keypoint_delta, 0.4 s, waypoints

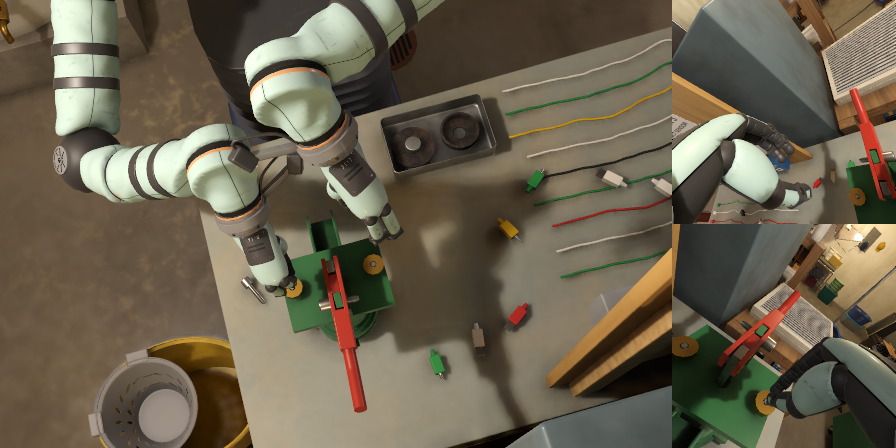R -158 1050 282, 16 99 2, 18 -1 -98, 0, tips 12 34 104, 14 44 105, 5 36 58. L -53 894 304, 0 100 0, -71 0 71, 34, tips 13 -16 105, 20 -63 106, 6 -62 106. Base. Camera 1303, -9 94 32, 100 9 0

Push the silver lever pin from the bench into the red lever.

R402557528525498496503496462t500484500i499517500m500500504 L499500500500500500500500500t499501500i500500500m500500500 B500500500
